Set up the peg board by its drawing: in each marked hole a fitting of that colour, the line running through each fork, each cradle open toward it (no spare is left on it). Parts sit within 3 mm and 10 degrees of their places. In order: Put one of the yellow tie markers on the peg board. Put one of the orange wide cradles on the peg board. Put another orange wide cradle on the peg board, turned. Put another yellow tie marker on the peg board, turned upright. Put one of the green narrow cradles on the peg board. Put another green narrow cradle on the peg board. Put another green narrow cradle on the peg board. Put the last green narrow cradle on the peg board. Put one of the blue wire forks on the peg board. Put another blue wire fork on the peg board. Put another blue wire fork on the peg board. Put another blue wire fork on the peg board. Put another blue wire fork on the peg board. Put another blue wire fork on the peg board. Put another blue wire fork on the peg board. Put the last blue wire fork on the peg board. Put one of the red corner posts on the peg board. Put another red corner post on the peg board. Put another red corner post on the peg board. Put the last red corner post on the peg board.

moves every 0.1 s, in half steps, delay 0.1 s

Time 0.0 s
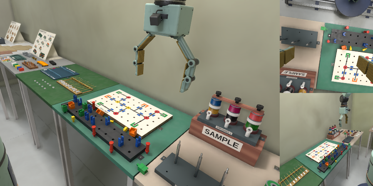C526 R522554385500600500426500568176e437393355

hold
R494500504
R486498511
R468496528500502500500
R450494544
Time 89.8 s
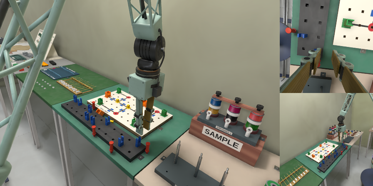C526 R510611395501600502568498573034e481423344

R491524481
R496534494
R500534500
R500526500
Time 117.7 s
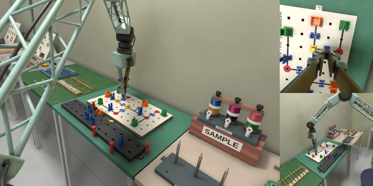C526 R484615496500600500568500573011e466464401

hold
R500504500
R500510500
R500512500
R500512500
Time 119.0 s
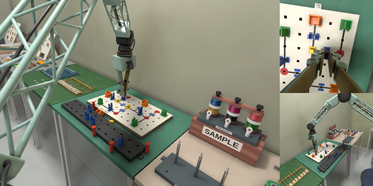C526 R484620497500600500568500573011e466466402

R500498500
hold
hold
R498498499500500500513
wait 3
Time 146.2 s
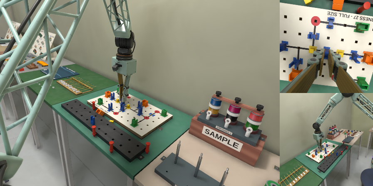C526 R485619480500600500427500568011e467456394

hold
hold
hold
hold
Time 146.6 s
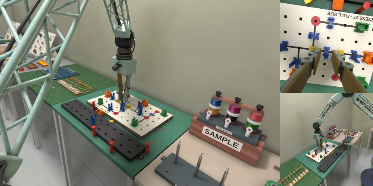C526 R485619480500600500427500568034e467456393

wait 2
R500488500
R499474497
R492462488
R484462476
R470476452
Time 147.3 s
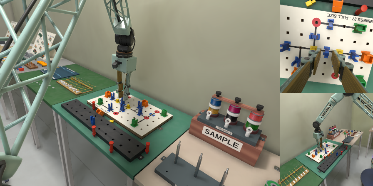C526 R484615479500600500427500568034e466453391

R459490434
R450498420
R447498416
R446500413
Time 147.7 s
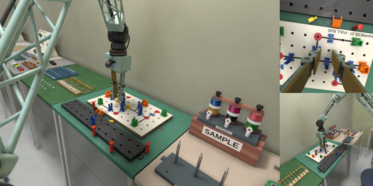C526 R477611466500600501427500568034e461444382

R447500416
R449500417
R447500416
R448500414
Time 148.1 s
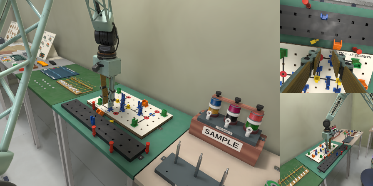C526 R464612446501600501427500568034e453434371

R448500419
R456502426
R464508441
R476522464
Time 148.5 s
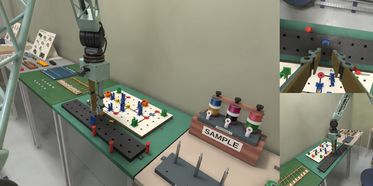C526 R455612431501600501427500568034e449429364

R489536484
R497536497
R500526500
hold
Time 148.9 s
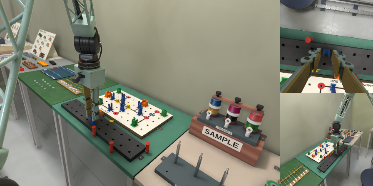C526 R452618426500600500427500568034e447431367

hold
hold
R500500500
R500502500500500500477
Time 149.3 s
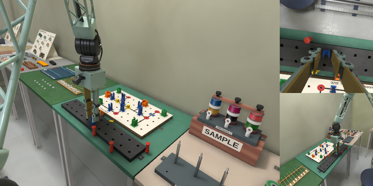C526 R452619426500600500427500568034e448432368

hold
R500500500
hold
hold
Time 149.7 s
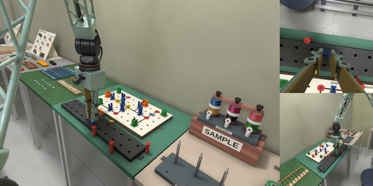C526 R452619426500600500427500568021e448432368

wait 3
R500484500
R502466501
R514438504
R530424511
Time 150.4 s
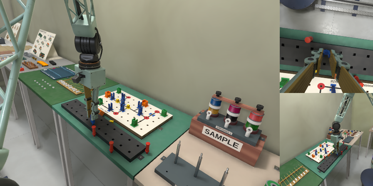C526 R452614426500600500427500568021e448428363

R555430519
R578454531
R593480538
R597494538
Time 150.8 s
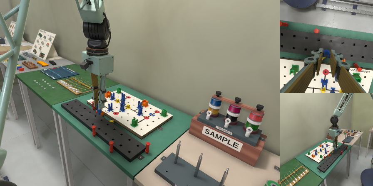C526 R462602430499600500427499568021e453425357

R599502538
R600504536
R600504536
R602502537
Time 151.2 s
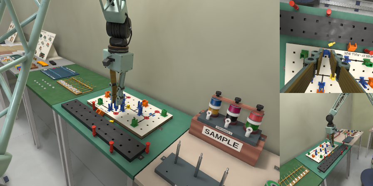C526 R482601438498600499427499568021e464429362

R601502539
R599502538
R599504538
R599506538
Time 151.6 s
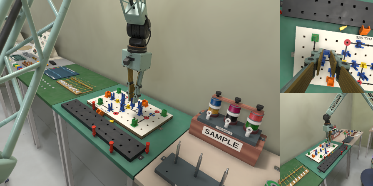C526 R503601446498600499427499568021e475435367

R597516538
R592528535
R570548526
R546560515
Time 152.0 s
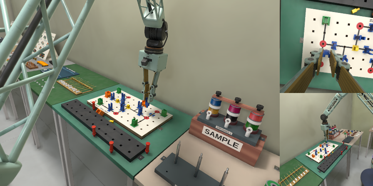C526 R524605454498600499427500568021e488445375

R521554507
R508536501
R500516500
hold
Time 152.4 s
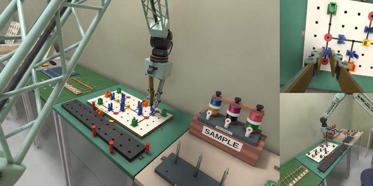C526 R528613456499600499427500568021e491449378

hold
hold
R500504500
R500508500
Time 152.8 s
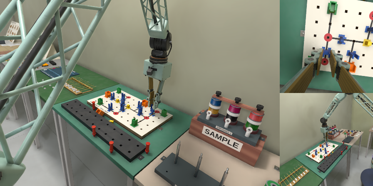C526 R528614456500600500427500568021e491449378

R500512500
R500512500
R500512500
R500512500
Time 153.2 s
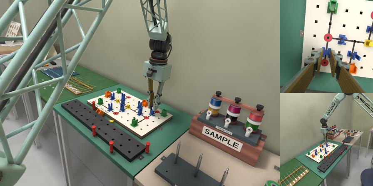C526 R528617456500600500427500568021e491450379

R500514500
R500516500
R500516500
R500518500
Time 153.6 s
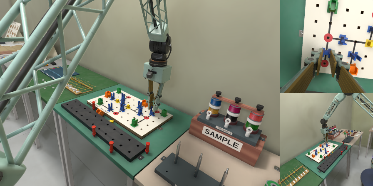C526 R528618456500600500427500568021e492451380

hold
R500504500
R500498500
hold
hold
R500498500500500500510
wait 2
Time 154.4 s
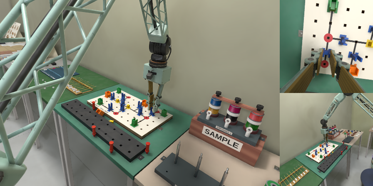C526 R528619456500600500427500568021e492451380

hold
hold
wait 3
R500486500
R499472497
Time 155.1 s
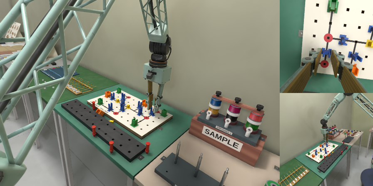C526 R528619456500600500427500568031e492451380

R492458488
R481460472
R466474448
R450488428
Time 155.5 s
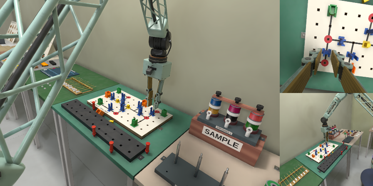C526 R526611452500600500427500568031e488444373

R442498416
R439500410
R439500410
R439500410
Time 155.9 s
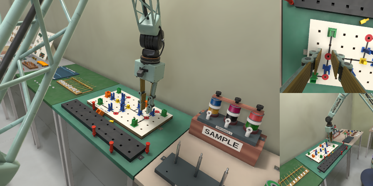C526 R514611434501600501427500568031e481434363

R439498408
R441500409
R440500411
R440500411
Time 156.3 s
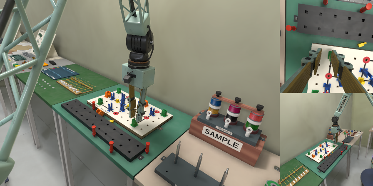C526 R503610418501600502427500568031e476428356

R439500410
R439500410
R441504414
R446506418
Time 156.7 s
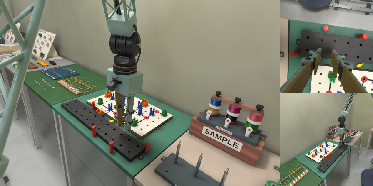C526 R490610399501600502427500568031e469421346

R459508439
R474506460
R487504484
hold
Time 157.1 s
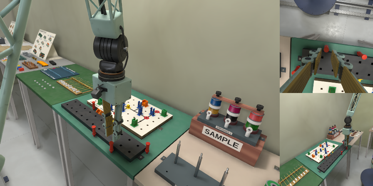C526 R481612386501600501427500568031e465418341

hold
R502502501
hold
R500512500
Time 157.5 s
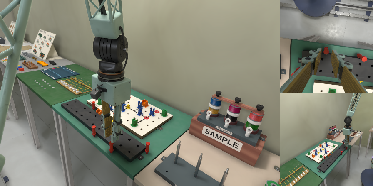C526 R481612385500600500427500568031e465419342

R500522500
R500534500
R500536500
R499528502
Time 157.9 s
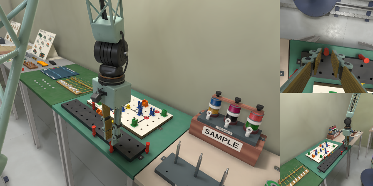C526 R480617385500600499427500568031e467422348

R500516500
R500506500
hold
hold
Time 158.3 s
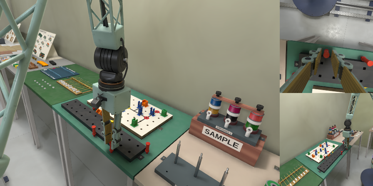C526 R481620385500600500427500568031e468424351

hold
R500500500500500500478
hold
hold
hold
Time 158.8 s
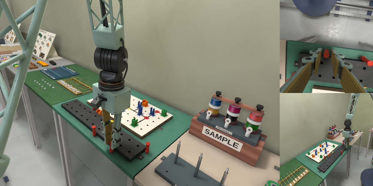C526 R481620385500600500427500568025e468424351

hold
hold
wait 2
R500484500
R500466500
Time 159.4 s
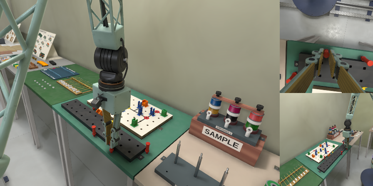C526 R481620385500600500427500568017e468424351

R501436503
R507420509500504500500
R520422530499510502500
R536446557499514502500
